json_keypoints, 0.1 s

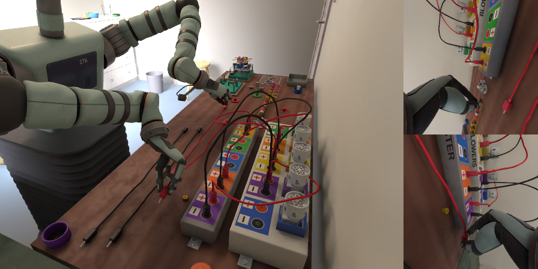R 572 -201 66, 4 -65 -76, 100 -1 5, 3, tips 12 28 104, 14 48 106, 6 38 53. L 568 238 96, 13 60 -79, -99 6 -12, 0, tips 13 -36 105, 14 -45 106, 5 -37 62. Base. Camera 798 -531 437, -33 79 -51, 93 38 -1
{"right": {"points": [567.9, -123.5, 157.4, 560.8, -200.8, 65.2, 583.4, -201.0, 66.4], "thumb": [11.9, 27.8, 104.2], "index": [14.2, 48.1, 105.6], "middle": [5.8, 37.7, 53.1]}, "left": {"points": [552.6, 166.8, 191.0, 558.0, 238.9, 94.7, 577.8, 237.8, 97.1], "thumb": [12.8, -35.5, 104.6], "index": [14.2, -45.1, 105.7], "middle": [4.8, -36.6, 61.8]}, "base": [0.0, 0.0, 0.000]}

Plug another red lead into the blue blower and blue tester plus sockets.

{"right": {"points": [567.1, -123.3, 157.6, 561.5, -200.8, 65.6, 581.4, -200.9, 66.7], "thumb": [12.7, 35.8, 102.1], "index": [15.3, 39.4, 102.6], "middle": [5.7, 37.8, 52.6]}, "left": {"points": [551.8, 166.8, 191.1, 557.3, 239.1, 94.9, 577.2, 238.0, 97.3], "thumb": [13.8, -48.5, 99.6], "index": [16.2, -32.1, 100.7], "middle": [4.8, -36.5, 59.6]}, "base": [0.1, 0.0, 0.000]}
